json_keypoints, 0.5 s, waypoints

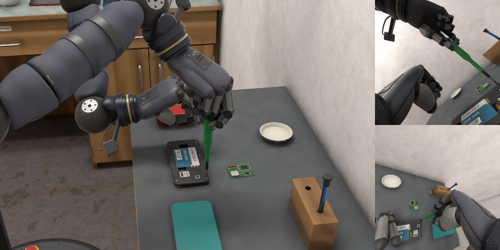R 495 -150 1022, 0 0 -100, 94 -34 0, 6, tips 15 34 124, 24 54 126, 6 57 125, -10 43 56, -22 42 51. L 485 -37 961, 84 25 -49, -51 3 -86, 0, tips 21 -44 80, 18 -48 125, 6 -43 74, -10 -40 67, -22 -39 60. Base. Camera 509 -868 1489, -6 83 -56, 100 7 -1
{"right": {"points": [494.8, -149.5, 1142.0, 482.4, -145.3, 1022.0, 507.4, -154.2, 1022.0], "thumb": [15.2, 33.6, 124.2], "index": [23.9, 53.6, 125.8], "middle": [6.1, 56.5, 125.1], "ring": [-10.3, 42.8, 55.9], "little": [-22.1, 42.2, 50.7]}, "left": {"points": [384.5, -66.8, 1020.1, 479.8, -37.0, 952.7, 490.0, -37.5, 969.9], "thumb": [20.9, -44.3, 80.4], "index": [17.6, -47.9, 124.6], "middle": [6.0, -43.4, 74.3], "ring": [-10.1, -39.8, 66.6], "little": [-22.3, -38.7, 59.9]}, "base": [0.0, 0.0, 0.000]}

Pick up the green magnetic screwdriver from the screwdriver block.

{"right": {"points": [493.7, -149.1, 1136.9, 484.3, -146.1, 1016.8, 503.1, -152.8, 1016.9], "thumb": [17.6, 47.6, 120.1], "index": [21.7, 44.3, 121.9], "middle": [5.8, 49.8, 122.0], "ring": [-10.6, 42.3, 55.7], "little": [-21.6, 42.2, 50.6]}, "left": {"points": [384.5, -66.9, 1020.1, 479.8, -37.1, 952.7, 490.0, -37.6, 969.9], "thumb": [21.0, -44.0, 79.8], "index": [17.2, -47.6, 124.3], "middle": [6.0, -43.2, 74.8], "ring": [-10.1, -39.9, 66.5], "little": [-22.1, -38.9, 60.0]}, "base": [0.2, 0.0, 0.000]}
